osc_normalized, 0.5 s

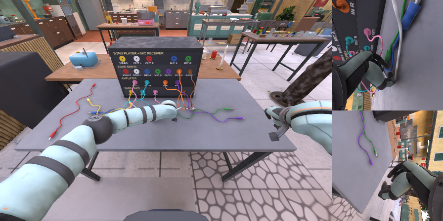R 454 -431 167, 7 -53 -85, 100 4 5, 14, tips 14 21 91, 14 58 92, 5 37 62. L 627 89 3, -6 53 -85, -98 -19 -5, 6, tips 15 -26 90, 15 -53 92, 5 -37 62. Base. Head 0 35. Camera 177 -2 520, 70 0 -71, 0 -100 0

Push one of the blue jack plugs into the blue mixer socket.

[0.000, 0.000, 0.000, 0.000, 0.000, 0.000, 0.66, 0.000, 0.000, 0.000, 0.000, 0.000, 0.000, 0.000, 0.000, 0.000, -0.001, 0.000, -0.014, 0.000, 0.000, 0.000, 0.96, 0.001, -0.024, -0.001, 0.000, 0.026, 0.000, 0.000, 0.000, 0.000, 0.000, 0.000, 0.000, 0.000, 0.000]
